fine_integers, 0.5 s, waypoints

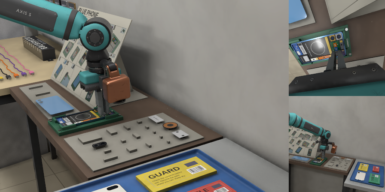R 501 -428 35, 0 0 -100, 96 -27 0, 7. Camera -235 -1386 504, 64 68 -34, 71 -70 -6
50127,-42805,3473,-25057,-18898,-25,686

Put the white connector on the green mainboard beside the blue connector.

50135,-42830,3015,-25058,-18900,-24,1086
